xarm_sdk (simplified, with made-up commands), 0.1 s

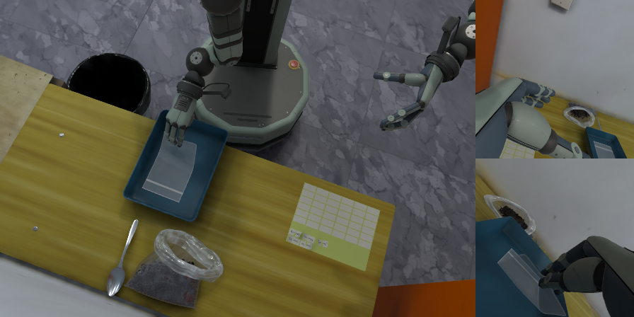R 518 -205 770, 53 -16 -83, 80 -25 55, 0, tips 12 34 106, 17 43 106, 3 41 106, -10 38 103. L 505 204 1038, 9 -94 -32, -99 -12 8, 81, tips 13 10 103, 18 -89 104, 3 -89 105, -11 -90 102. Camera 890 -102 1715, -34 5 -94, -5 100 7
right.set_servo_cartesian([517.9, -205.1, 770.2, 146.6, -0.1, 72.7])
right.set_gripper_position(0)
right.move_thumb(11.9, 34.0, 105.9)
right.move_index(17.3, 43.1, 105.7)
right.move_middle(3.3, 41.2, 106.3)
right.move_ring(-10.5, 38.3, 102.6)
left.set_servo_cartesian([504.6, 204.4, 1038.5, 166.5, -70.7, -70.4])
left.set_gripper_position(850)
left.move_thumb(12.6, 10.3, 103.3)
left.move_index(17.8, -89.0, 104.3)
left.move_middle(3.4, -89.5, 105.3)
left.move_ring(-10.6, -90.1, 102.1)

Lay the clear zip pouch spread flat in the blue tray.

right.set_servo_cartesian([503.8, -201.5, 741.0, 151.7, -0.3, 72.4])
right.move_thumb(13.6, 51.7, 100.0)
right.move_index(16.5, 32.8, 102.0)
right.move_middle(3.9, 35.3, 103.4)
right.move_ring(-10.4, 39.0, 102.5)
left.set_servo_cartesian([504.7, 203.7, 1038.6, 166.7, -70.6, -70.7])
